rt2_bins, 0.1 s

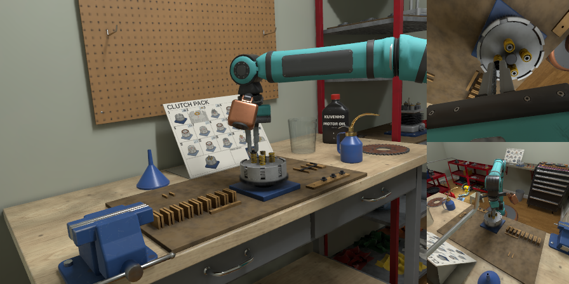R 704 220 142, 0 0 -100, -78 -62 0, 8. Camera 3 968 361, 75 -64 -19, -66 -75 -8

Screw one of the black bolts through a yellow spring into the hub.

0 128 128 128 127 127 87 255
